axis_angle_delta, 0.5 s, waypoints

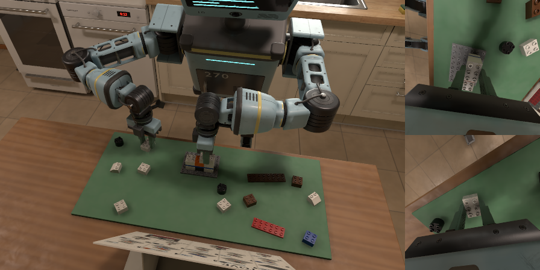R 390 -263 31, -1 0 -100, 28 96 0, 31. L 456 -31 84, 0 1 -100, 100 1 0, 31. Base. Camera 1080 52 843, -68 -11 -72, -17 99 1

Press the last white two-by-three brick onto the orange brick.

right position: 0.0 0.1 0.3; rotation: 0.00 0.00 -1.00 1.0; gripper: 1.6
left position: 0.0 0.1 0.4; rotation: -0.97 0.23 -0.05 0.1; gripper: 4.7
base: 0.0 0.0 0.0
